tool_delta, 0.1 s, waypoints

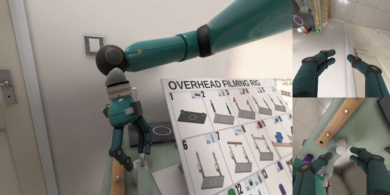R -24 190 235, 24 96 -11, 52 -3 85, 42, tips 0 -30 145, 12 29 147, -12 29 147. L -336 -266 236, -15 91 40, -93 0 -36, 28, tips 0 23 145, 12 -22 147, -12 -22 147. Base. Head -46 11. Camera 267, 0 18 98, 100 0 0

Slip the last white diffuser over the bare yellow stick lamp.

R504500518500500500499t500501500i500500500m500500500 L500499500499500500499t500500500i500500500m500500500 B501501500 E501500
